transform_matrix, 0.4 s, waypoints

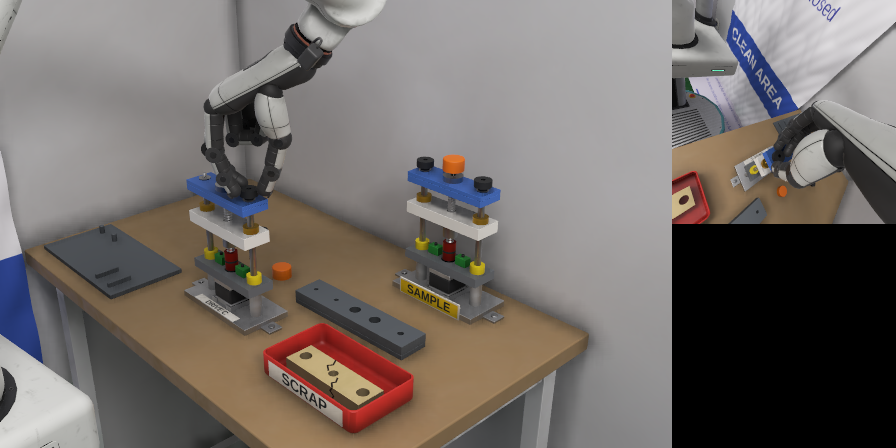R 546 42 221, 1 1 -100, -45 90 0, 19, tips 21 47 177, 34 87 179, 9 86 178, -14 57 94, -30 55 85. Base. Camera -166 -754 651, 67 61 -42, 66 -75 -1
matrix: -0.895 -0.446 0.006 0.546 -0.446 0.895 0.006 0.042 -0.008 0.003 -1.000 0.221; gripper: 0.019; thumb: 0.021 0.047 0.177; index: 0.034 0.087 0.179; middle: 0.009 0.086 0.178; ring: -0.014 0.057 0.094; little: -0.030 0.055 0.085
base: 0.000 0.000 0.000

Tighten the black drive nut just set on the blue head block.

matrix: -0.896 -0.443 -0.004 0.545 -0.443 0.896 -0.002 0.041 0.004 0.000 -1.000 0.219; gripper: 0.001; thumb: 0.023 0.066 0.170; index: 0.032 0.076 0.175; middle: 0.009 0.078 0.174; ring: -0.014 0.057 0.089; little: -0.029 0.056 0.080
